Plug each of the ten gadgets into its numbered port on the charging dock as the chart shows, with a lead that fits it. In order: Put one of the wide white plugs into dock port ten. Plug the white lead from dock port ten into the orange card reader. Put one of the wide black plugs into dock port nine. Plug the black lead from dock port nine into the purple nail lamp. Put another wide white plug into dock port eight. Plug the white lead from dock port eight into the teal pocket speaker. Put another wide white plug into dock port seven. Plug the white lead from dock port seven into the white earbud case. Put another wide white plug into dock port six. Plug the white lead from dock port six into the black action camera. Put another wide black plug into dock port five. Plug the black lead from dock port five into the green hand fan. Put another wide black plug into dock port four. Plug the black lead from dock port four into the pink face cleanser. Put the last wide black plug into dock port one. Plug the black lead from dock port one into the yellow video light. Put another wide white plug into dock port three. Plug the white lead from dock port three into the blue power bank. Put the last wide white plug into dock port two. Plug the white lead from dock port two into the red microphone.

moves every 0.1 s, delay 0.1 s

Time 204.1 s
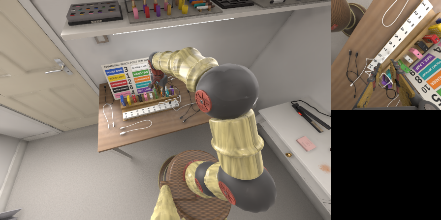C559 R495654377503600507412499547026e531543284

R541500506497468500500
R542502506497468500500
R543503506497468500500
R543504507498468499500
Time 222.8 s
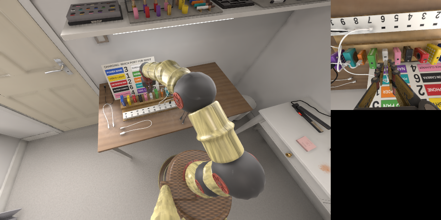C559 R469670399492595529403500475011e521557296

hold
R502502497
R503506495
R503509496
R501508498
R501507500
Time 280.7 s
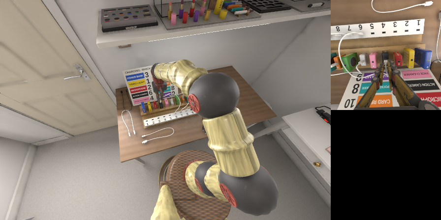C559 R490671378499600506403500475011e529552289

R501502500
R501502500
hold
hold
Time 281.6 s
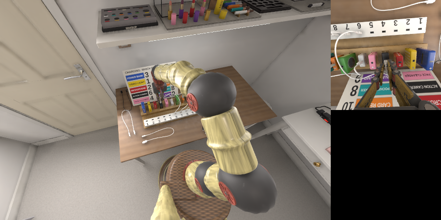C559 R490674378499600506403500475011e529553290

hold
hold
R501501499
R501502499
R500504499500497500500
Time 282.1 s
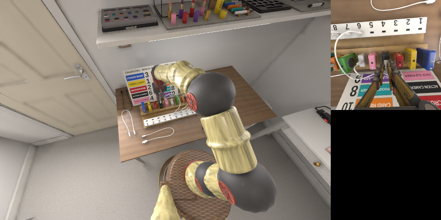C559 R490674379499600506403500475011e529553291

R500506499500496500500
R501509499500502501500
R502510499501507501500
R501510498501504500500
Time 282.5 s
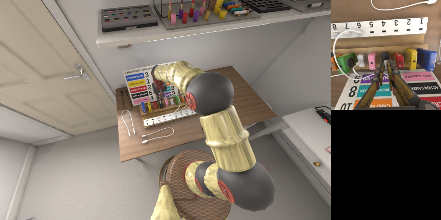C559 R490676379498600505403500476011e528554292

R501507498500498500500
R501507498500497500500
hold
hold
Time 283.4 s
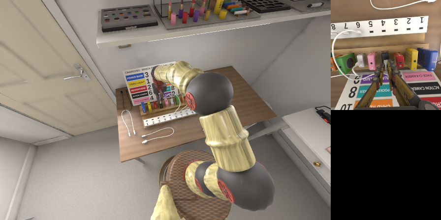C559 R490676379499600506403500475011e528554292

R501494499
R501494499
hold
hold
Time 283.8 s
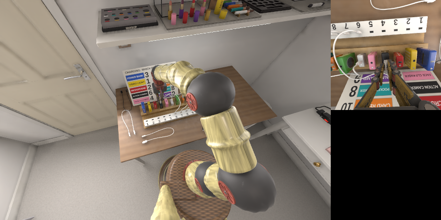C559 R490675379498600506403500475011e529553291

hold
R501500499
R501502499500500500516
hold
R501499499
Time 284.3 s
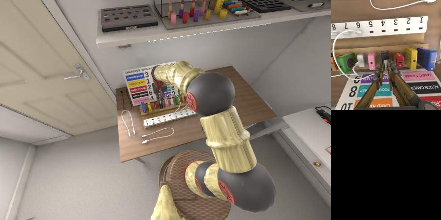C559 R490675379499600506403500475011e528553291

hold
hold
R501499499
R501499498
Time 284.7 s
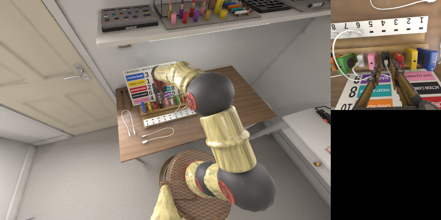C559 R490676379499600506403500475027e528553291

R502498494
R503496488
R504494481
R504492476
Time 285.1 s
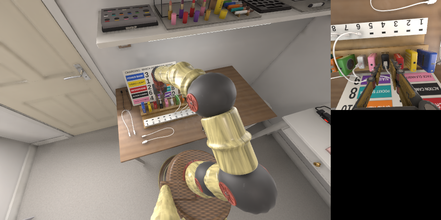C559 R491675376499600506403500475027e529553289

R502491475
R499489477
R498490482
R498491487
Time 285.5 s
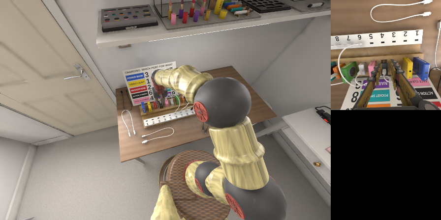C559 R491672367498600506403500475027e531549282

R499494493
hold
hold
hold
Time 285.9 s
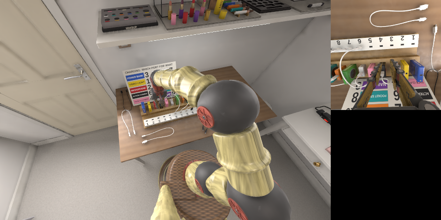C559 R490670364499600506403500475027e532547279

R502493498
R503487496
R507475493500502500500
R514467489500504500500
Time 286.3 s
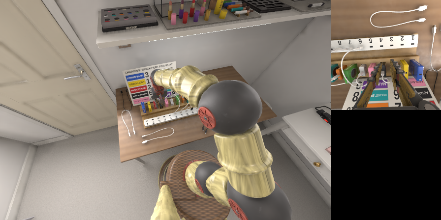C559 R491668363499600506403500475027e533546277

R525464484500507500500
R536470480499509500500
R546481478498511500500
R551493477498512500500
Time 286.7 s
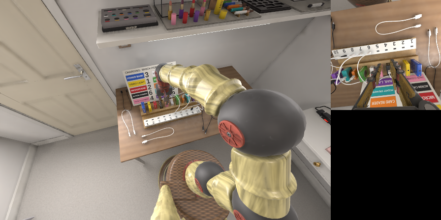C559 R500655357499600506401500484027e540541266

R553503477498512499500
R554508477498512499500
R555512478498512499500
R554513478499511499500
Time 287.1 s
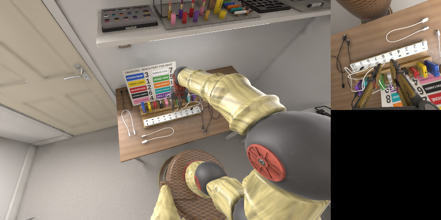C559 R522655348499600504400499501027e546539255

R554514479499511499500
R554516478499511499500e503504488
R554517479499511498500
R553518479498511498500
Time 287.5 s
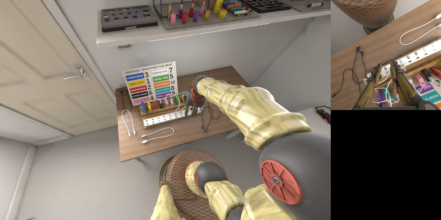C559 R544661340499600503402498517027e548540248

R552518480498511499500
R551519480499512499500
R547520481499511499500
R541520484499510499500
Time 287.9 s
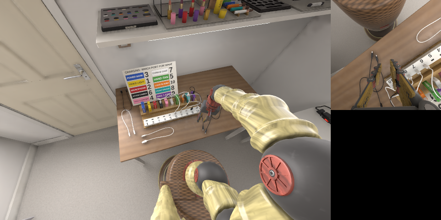C559 R566669331499600501406498534027e548540247

R530518488499508498500
R520515492499506498500
R511511495
R506506497
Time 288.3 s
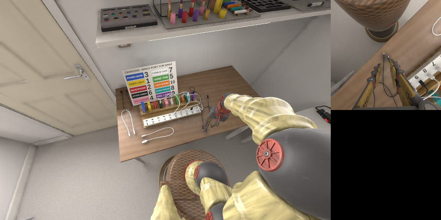C559 R579677327499600500411499545027e550542251

R502502499
hold
hold
hold
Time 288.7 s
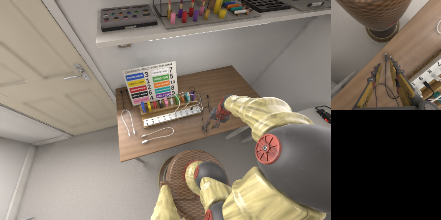C559 R580679326500600500411500545027e551542253

hold
hold
R500499499
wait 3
R499501496
R498505492
R495511486500501500500
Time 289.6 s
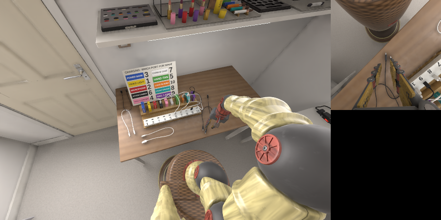C559 R580680326500600500411500545027e550542252

R494517482
R494522482
R495525485
R497524490
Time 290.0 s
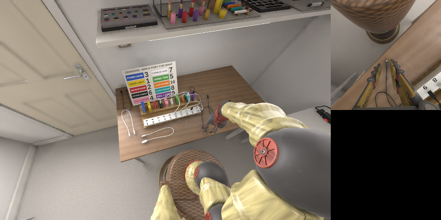C559 R578687320500600500411500546027e550544252

R499520495
R500515497
R500511499501501500500
R500506499
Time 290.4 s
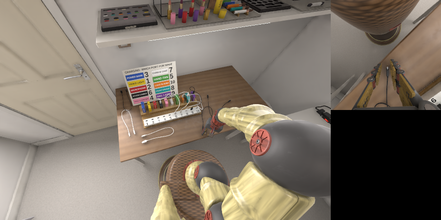C559 R577696317500600499411500546027e552546257

R500502499
R501500501
R502500504
R504500507
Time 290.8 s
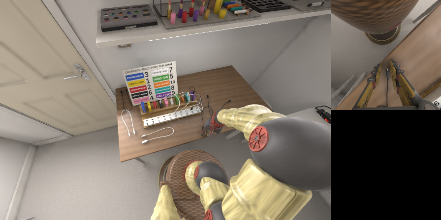C559 R577698317500600500412500547027e553547258

R505500508
R506499510
R506499510
R506499510
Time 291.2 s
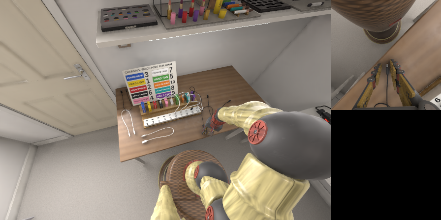C559 R579699321500600500412500547027e554548262

R506499509
R505499507
R503499505
R502500503
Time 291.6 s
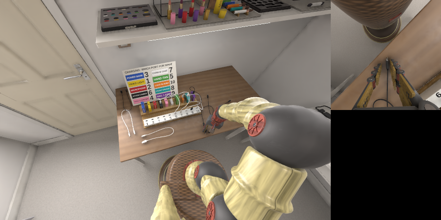C559 R581699325500600500412500547027e556548265

R501502501
hold
R500502499500500500500
hold
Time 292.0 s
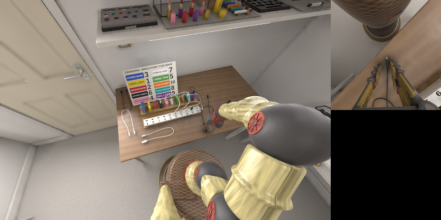C559 R581699326500600500412500547027e556548266

hold
R500500500
R500499500500500500490
R500499500500500500490
R500499500500500500473
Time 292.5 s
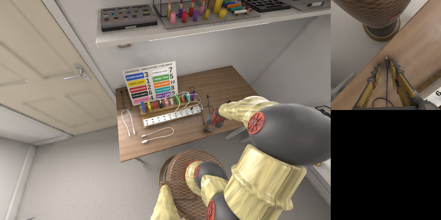C559 R581699326500600500412500547027e556548266

hold
R500499499
hold
hold
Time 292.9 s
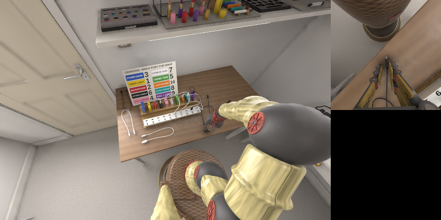C559 R581699326500600500412500547017e556548266

hold
hold
hold
hold
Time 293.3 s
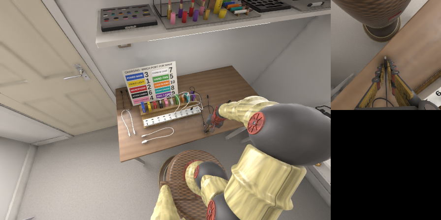C559 R581699326500600500412500547008e556548266

hold
R500498499
R500496500
R500491500
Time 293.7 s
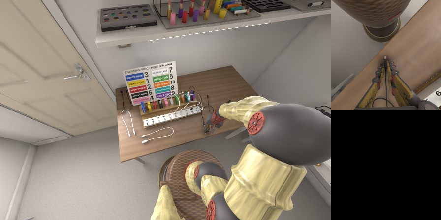C559 R581699326500600500412500547007e556548266

R499483502501502499500
R499474506503504498500
R499467512506508497500
R501464518508512495500
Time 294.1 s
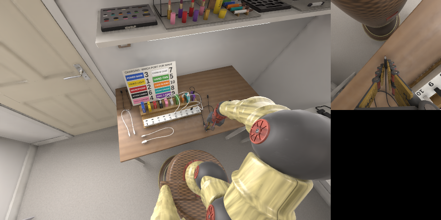C559 R580691328502600503414500550007e554546261

R502466524510515493500
R503469529511516491500
R504472533512517490500
R504475535511518489500
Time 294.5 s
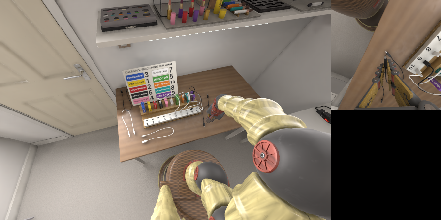C559 R581677339516598516427501568007e550543252

R503479537511518488500
R502485538510518487500
R501494539509518487500
R500505537509517487500
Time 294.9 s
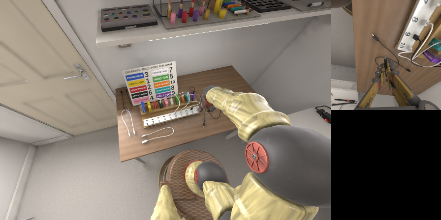C559 R582670355538590522448501585007e549546254

R500518531508516487500
R499528523506514488500
R499534514504510491500
R500534507503507494500
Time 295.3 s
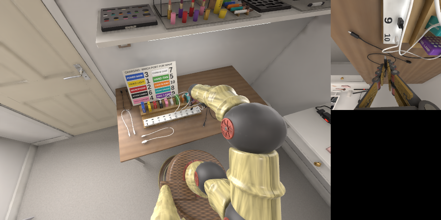C559 R582678368557580518469501595007e547556271

R500528500502504497500
R499521497
R499513497
R500507498500500500500
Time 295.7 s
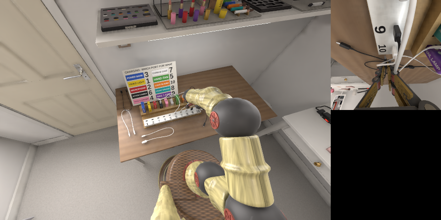C559 R581689369562577517473500596007e545564280

hold
R501500499
hold
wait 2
R499499498500500500509
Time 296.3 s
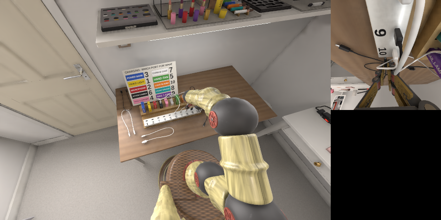C559 R581691369562577517473500596007e545565281

R497499498
R495499497
R494498497500500502500
R496498498498500507500
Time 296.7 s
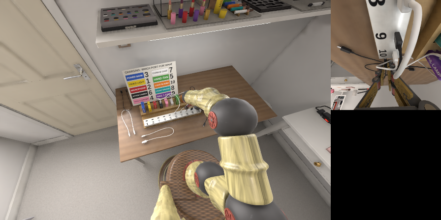C559 R579691368562577517474500596007e545565281

R499497498496500512500
R499496498495500516500
R499496498495500518500
R500497498495500518500
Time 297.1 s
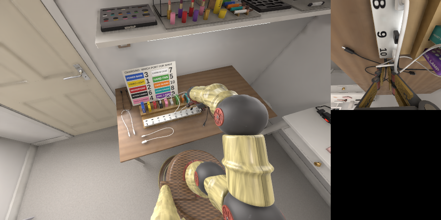C559 R578690368547587513473500596009e547561280

R500498499495500518500
R500497499495501518500
R501497499495501517500
R501497499495500517500
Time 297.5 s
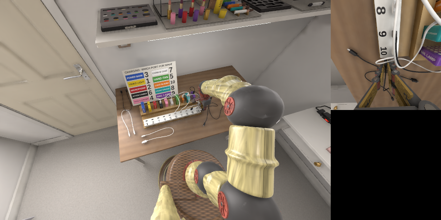C559 R579690368523597506474500596009e552556283

R501497499495500518500
R500498499495500518500
R500498499496500518500
R500498499496500518500
